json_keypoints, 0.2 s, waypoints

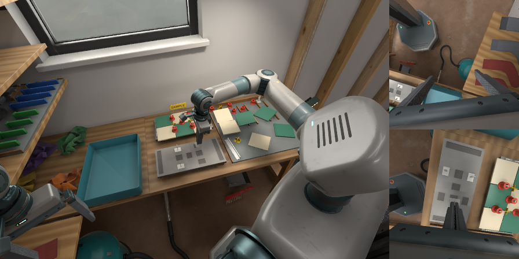R 552 -89 139, 9 4 -100, 91 -42 6, 1. L 435 480 315, 0 0 -100, 0 100 0, 128. Base. Camera 88 289 817, 56 -43 -70, -65 -75 -6
{"right": {"points": [541.8, -94.0, 258.7, 542.6, -84.9, 138.6, 562.0, -93.8, 140.0]}, "left": {"points": [435.3, 479.6, 434.7, 435.2, 553.7, 314.8, 434.8, 405.7, 314.6]}, "base": [0.0, 0.0, 0.000]}

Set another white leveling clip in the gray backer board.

{"right": {"points": [568.7, -49.8, 235.6, 572.1, -40.0, 115.6, 590.0, -49.6, 117.1]}, "left": {"points": [435.2, 479.7, 434.7, 435.1, 553.7, 314.7, 434.8, 405.7, 314.7]}}
